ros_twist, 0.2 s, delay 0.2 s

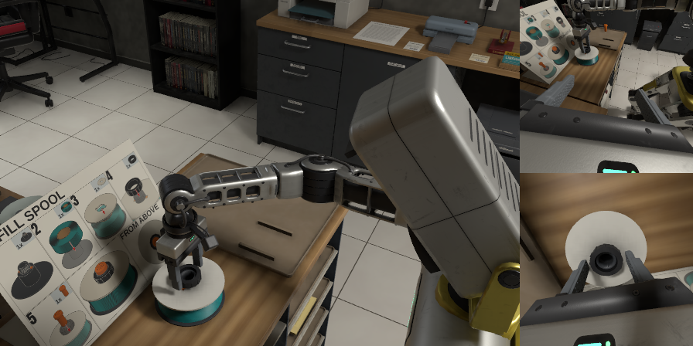R 558 -131 883, -4 1 -100, 10 99 0, 66. L 346 276 1072, 17 -88 -44, -98 -10 -18, 110. Base. Camera 143 504 1675, 30 -76 -58, -92 -38 2

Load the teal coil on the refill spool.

right_twist: {linear: {x: -0.002, y: 0.000, z: -0.001}, angular: {x: 0.00, y: -0.02, z: -0.26}}
right_gripper: {position: 0.044}
left_twist: {linear: {x: 0.000, y: 0.000, z: 0.000}, angular: {x: 0.00, y: 0.00, z: 0.00}}
left_gripper: {position: 0.110}
cmd_vel: {linear: {x: 0.000, y: 0.000}, angular: {z: 0.00}}
